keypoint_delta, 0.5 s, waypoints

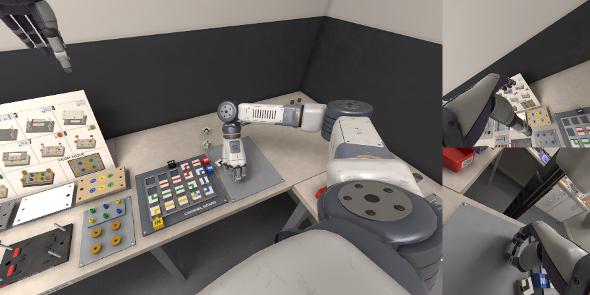R 59 541 403, 0 100 0, 13 0 -99, 24, tips 16 26 124, 23 66 125, 7 65 126, -10 40 59, -21 39 54. L -325 136 394, 0 100 0, 61 0 -79, 96, tips 15 12 123, 21 -106 124, 4 -106 125, -13 -107 122, -28 -104 102. Base. Camera 1431, 0 71 70, 100 0 0

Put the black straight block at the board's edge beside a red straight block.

R449451498511499485492499514t501507499i500498500m500496499r500501498l500502498 L500500500 B500500500
